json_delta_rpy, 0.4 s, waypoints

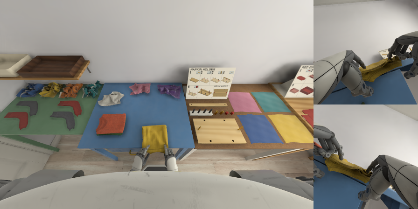R 299 -59 770, 80 22 -56, 57 1 82, 42, tips 12 11 134, 16 91 135, 7 47 80, -11 44 71. L 297 60 770, 73 -46 -51, -57 0 -82, 42, tips 12 -11 134, 16 -91 136, 7 -47 80, -11 -43 71. Base. Head 0 54. Camera 123 0 1589, 59 0 -81, 0 -100 0

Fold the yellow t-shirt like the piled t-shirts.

{"right": {"position": {"x": 26.9, "y": -0.5, "z": 2.2}, "rotation": {"roll": 0.0, "pitch": 0.1, "yaw": -0.5}, "grip": 0.38, "thumb": {"thumb_x": 0.0, "thumb_y": 3.0, "thumb_z": 0.0}, "index": {"index_x": 0.0, "index_y": -4.0, "index_z": 0.0}, "middle": {"middle_x": 0.1, "middle_y": 0.0, "middle_z": -0.8}, "ring": {"ring_x": 0.0, "ring_y": 0.0, "ring_z": -0.6}}, "left": {"position": {"x": 26.8, "y": -0.2, "z": 2.1}, "rotation": {"roll": 0.0, "pitch": 0.1, "yaw": 0.0}, "grip": 0.37, "thumb": {"thumb_x": 0.0, "thumb_y": -4.0, "thumb_z": 0.0}, "index": {"index_x": 0.0, "index_y": 3.9, "index_z": 0.0}, "middle": {"middle_x": 0.0, "middle_y": 0.1, "middle_z": -0.4}, "ring": {"ring_x": 0.0, "ring_y": 0.0, "ring_z": 0.1}}}
